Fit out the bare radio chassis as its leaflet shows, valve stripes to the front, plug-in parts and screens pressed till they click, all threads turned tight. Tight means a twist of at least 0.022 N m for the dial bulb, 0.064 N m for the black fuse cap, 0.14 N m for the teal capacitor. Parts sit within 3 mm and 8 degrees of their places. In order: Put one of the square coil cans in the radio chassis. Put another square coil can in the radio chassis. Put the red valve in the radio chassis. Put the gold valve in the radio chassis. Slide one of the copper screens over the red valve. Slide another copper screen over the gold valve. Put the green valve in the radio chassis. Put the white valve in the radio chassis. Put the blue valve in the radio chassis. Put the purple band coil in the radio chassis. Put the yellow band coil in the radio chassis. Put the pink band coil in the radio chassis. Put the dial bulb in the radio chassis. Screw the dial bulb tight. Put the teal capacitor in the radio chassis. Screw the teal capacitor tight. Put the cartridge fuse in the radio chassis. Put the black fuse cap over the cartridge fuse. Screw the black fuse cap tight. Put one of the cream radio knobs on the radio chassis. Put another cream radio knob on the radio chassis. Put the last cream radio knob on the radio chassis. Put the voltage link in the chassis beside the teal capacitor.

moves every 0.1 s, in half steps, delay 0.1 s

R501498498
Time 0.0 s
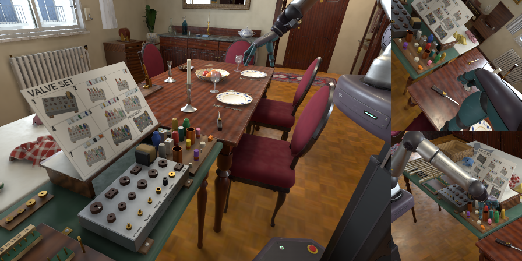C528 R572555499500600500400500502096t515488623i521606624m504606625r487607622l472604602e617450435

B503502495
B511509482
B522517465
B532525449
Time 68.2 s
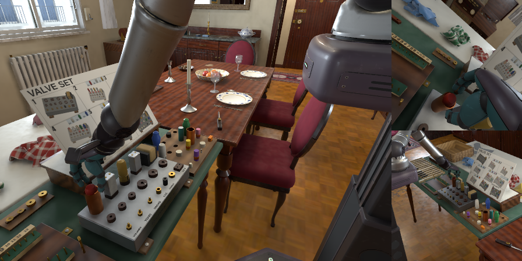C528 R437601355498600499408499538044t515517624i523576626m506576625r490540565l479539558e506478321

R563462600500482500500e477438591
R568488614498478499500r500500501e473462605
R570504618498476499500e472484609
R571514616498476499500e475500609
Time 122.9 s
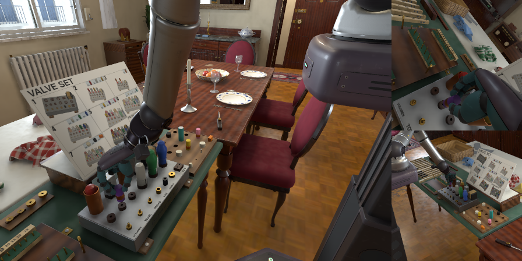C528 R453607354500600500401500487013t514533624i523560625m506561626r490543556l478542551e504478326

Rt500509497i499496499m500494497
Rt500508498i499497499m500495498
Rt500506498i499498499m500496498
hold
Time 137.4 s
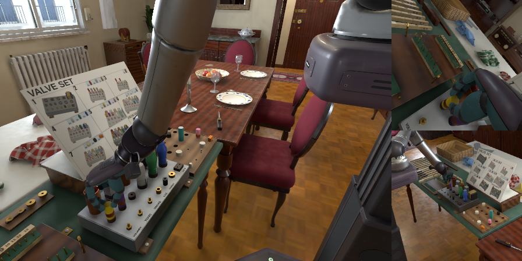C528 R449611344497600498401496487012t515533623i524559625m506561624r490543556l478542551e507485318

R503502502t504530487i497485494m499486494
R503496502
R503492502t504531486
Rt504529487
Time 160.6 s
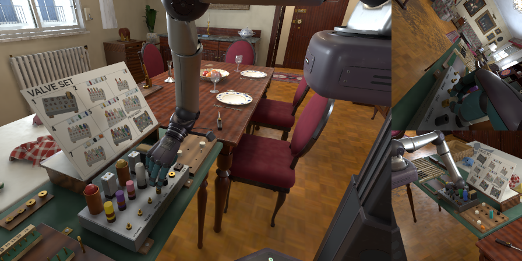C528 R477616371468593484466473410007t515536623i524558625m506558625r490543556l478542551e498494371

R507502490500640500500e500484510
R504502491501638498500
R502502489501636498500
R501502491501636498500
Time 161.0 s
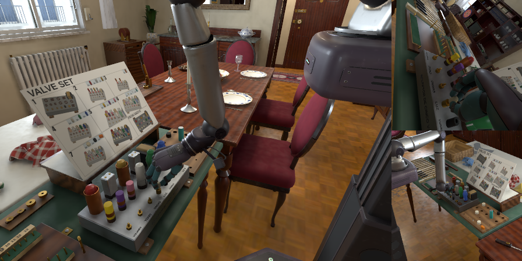C528 R477616370466593510413472460007t514536623i524558625m506558624r490543556l478542551e498490373

R498502492500638500500
R497502493500640500500
R496502495499642497500e503536499
R495502497499644497500
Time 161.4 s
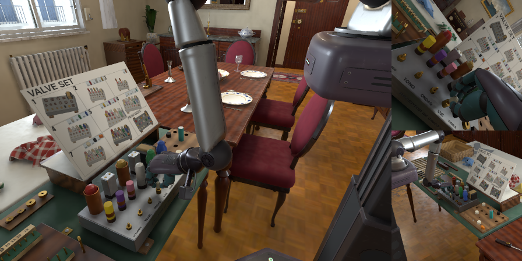C528 R477616369482593531410472533007t514536623i524557625m506558624r490543556l478542551e497492371

R496502499499644497500
R494502501499644497500
R495502504498644499500
R496502507498640499500
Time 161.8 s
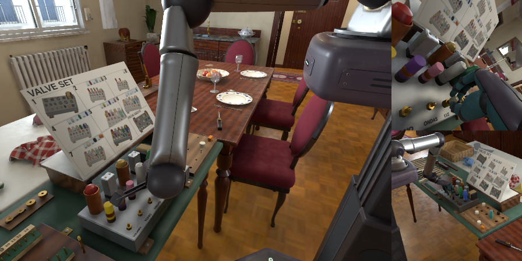C528 R476616369510594534461472588007t514536623i524558625m505558624r490543556l478542551e498500372

R498502506498620499500
R500500507498594499500
R502498504498560499500
R503494502
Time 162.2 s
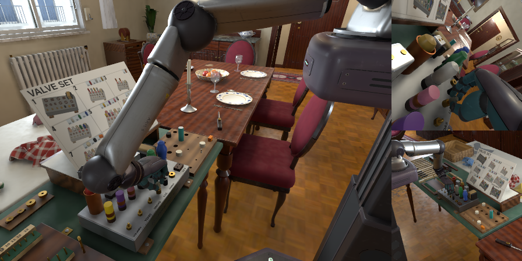C528 R475616369530594519528473592007t514537623i524558625m505559624r490543556l478542551e501511372

R504494501
hold
R504494501
hold
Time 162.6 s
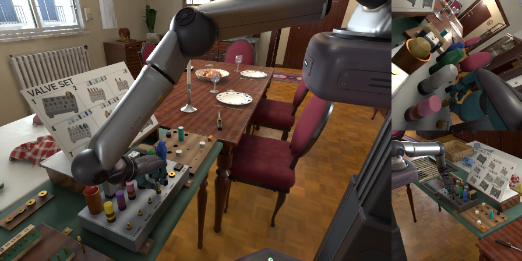C528 R475616369532594514540473588007t515537623i524558625m506558624r490543556l478542551e502513373

hold
Rt500506498i499497499m500498499
R504496501500494500500t499500500i499500500m500501500
R506496499500476500500t500498500i500502500m500502500
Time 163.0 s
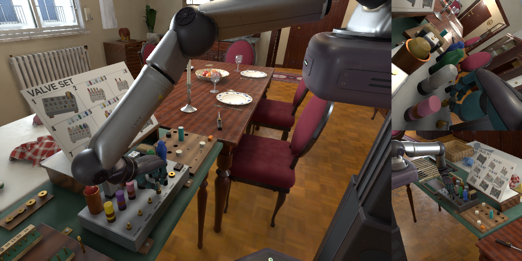C528 R475616369532594514539474588007t515536624i524558625m506558624r490543556l478542551e502513373

R507496497500450500500t500497500i500503500m500503500
R509498494502416501500e491458503
R512500493502388501500e487444498
R513502495502370501500i500501500r500499501l500499501
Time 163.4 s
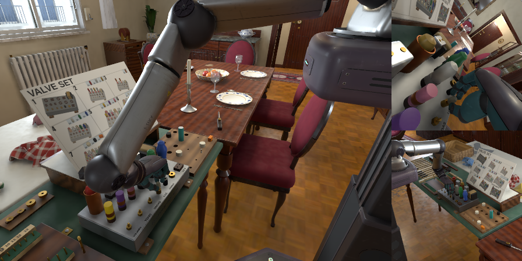C528 R476616369526594523511473596013t515533624i524562625m506561624r490543556l478542551e501509373

R515502496499362502500t500499500m500501500r500499502
R516500498500360500500t500498500i500501500r500498506l501498505
R517500500500360500500m501501501r500499504l500499503e490444486
R516500501500360500500m501501501e494456491
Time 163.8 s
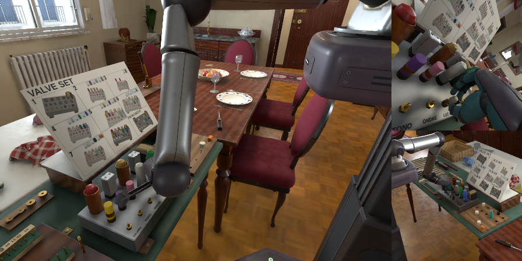C528 R476616369501594535440472575016t515532624i524563625m506562624r490541560l478540554e498498372

R517500504497362501500r500500502l500500502
R514500507497364501500t500499501
R513500509497366501500r500500502
R509502511498368499500r500500502l500500502
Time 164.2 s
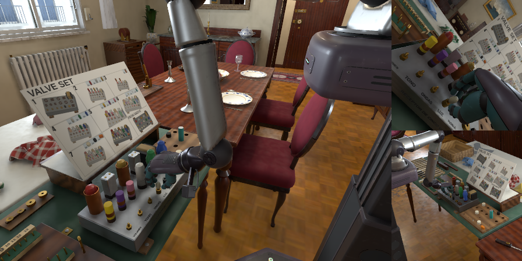C528 R477616369476594526404473511018t515530624i524563625m507563625r490541562l478540557e497491370

R508500513498368499500
R504500512498366499500r500500502
R503500514497362501500l501500501
R499500512498360499500r500499501
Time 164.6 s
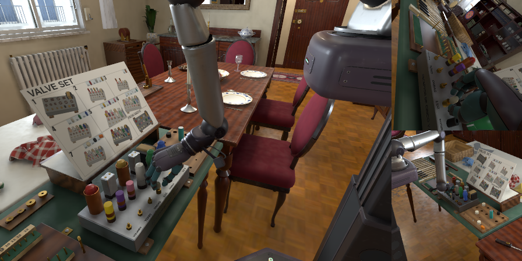C528 R477617370466594506418473450018t515530625i524563625m507563625r490541564l478540558e498490373

R497498512497362498500r500499501l501499501e501546484
R494498508498380496500e502550472
R494498506499404497500
R496498502498440499500
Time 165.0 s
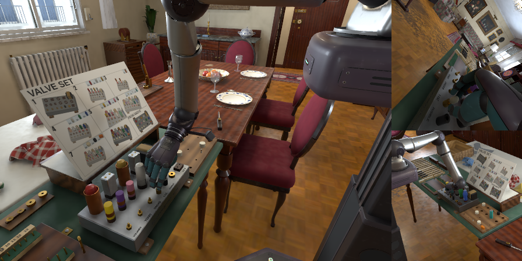C528 R477617371474594478482473405018t515530625i524563625m507563625r490540566l479539560e498496371

hold
hold
hold
R501498498500500500500
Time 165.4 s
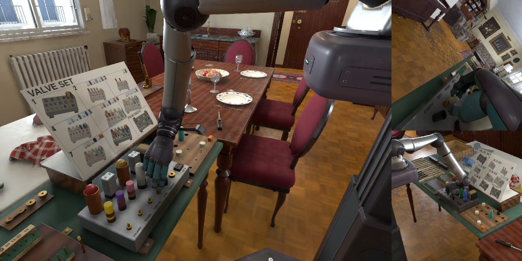C528 R477617371479594473500473404018t515530625i524563625m507563625r490540566l479539560e498500369

hold
Rt500506500i500495500m500495500
R502500501500502500500
R502500501500504500500t500506500i500495500m500494500
R502500501500506500500t500501499i500495500m500499499
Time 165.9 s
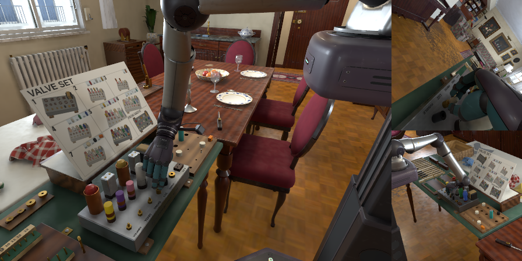C528 R476617371479594474500473404011t515533625i524559625m507560626r490540566l479539560e498500369

R504498501500518500500
R507500500500536500500t501508498i499498499m499496498l500500499
R508498498499566502500t501514496i499497498m499493498r500500497l500500498
R509498497501598503500l501500497
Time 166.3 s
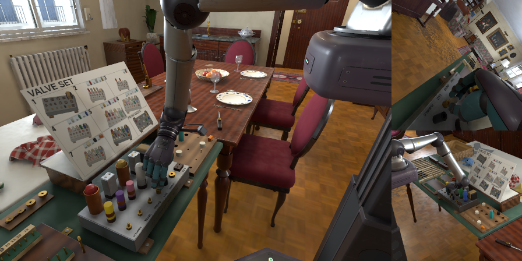C528 R477617371477594476491473404009t514534624i524557626m506560625r490540566l479539559e498498369

R510498492499622502500i499495498r500500497
R508498491500634500500t501513496m500493497r500500497l501500497e500462524
R507498490500636500500t501512497e501480513
R507498490501634498500t501513496i499494498r499500497l500500498e499492497
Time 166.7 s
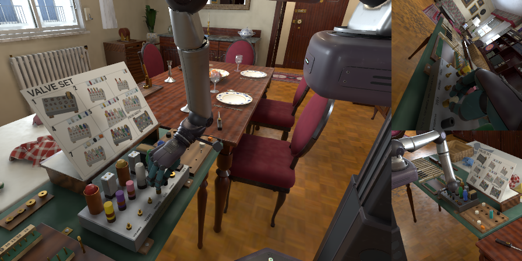C528 R477617370466594493438472427008t515535624i524557625m506559626r491540562l480539556e498492374

R504498491501634498500t502515495m500492496r499500497l500500498
R501500491501632498500i498493498l500500498
R500498490500634500500r500501498l500501498
R498498492502636501500t501515495r500501498
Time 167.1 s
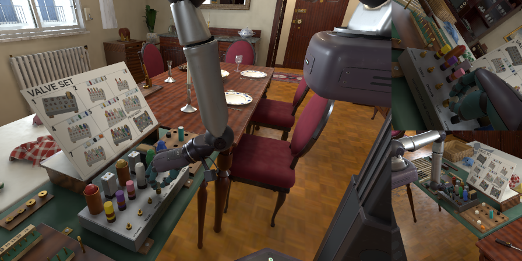C528 R477617370471594518404473491007t515536624i524557625m507559626r490540559l479539553e498491374

R496498492502638501500l500501499e502532494
R496498495501640498500
R494498498501640498500t501514495m499491496r500502499l500501499
R493498500501640498500
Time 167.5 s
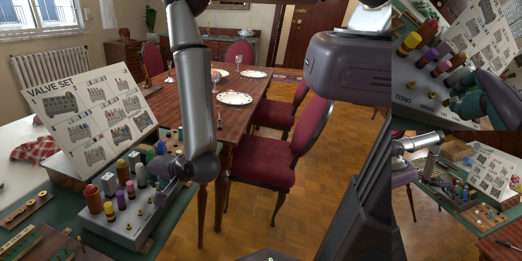C528 R476617369492594533425472560007t515536624i524557626m507559626r490540557l478540552e498495372

R493498503501640498500
R494498506498640499500
R496498507498628499500
R498498506498606499500
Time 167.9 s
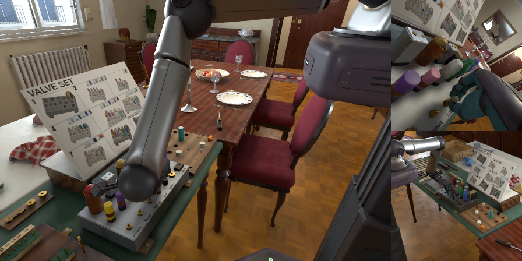C528 R476617369519594529491472596007t515536624i524557626m506559626r490542556l478541551e500506373

R499498504500574500500
R502498504500542500500
hold
Rt500512496i499493497m500493497r499501499l500501500
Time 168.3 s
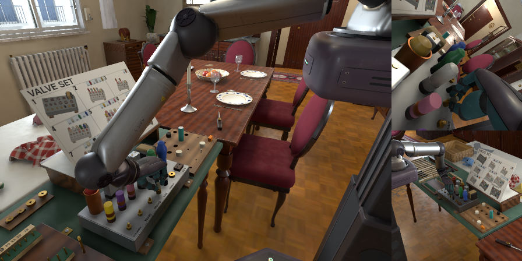C528 R475617369530594516538473588007t515536624i524557626m506559626r490542556l478541551e502514373

Rt500513496m500492497
Rt500514496i498492497
R503498499500496500500t500511497i498495498m500494497
R504498498500476500500t500504499i500498500m500498499
